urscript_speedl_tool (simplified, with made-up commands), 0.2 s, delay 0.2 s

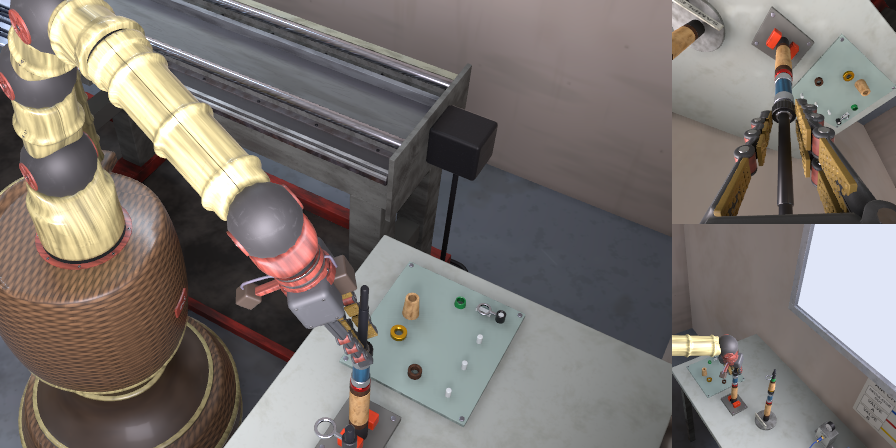R 32 908 598, 39 92 4, -12 0 99, 28. Camera 1166, 0 75 67, 100 0 0

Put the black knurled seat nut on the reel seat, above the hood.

speedl(in_tool([0.000, 0.005, 0.002, 0.64, -0.03, 1.46]), a=5)
rq_move(215)
